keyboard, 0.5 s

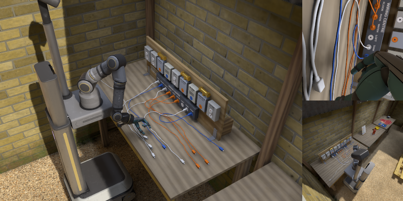R -42 1261 1267, 61 66 -44, 61 -4 79, 33, tips 12 8 105, 13 71 105, 6 37 62. Base. Camera 1318, -1 63 78, 100 1 0

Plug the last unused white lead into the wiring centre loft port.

> a6 f5 s9 k2 q1
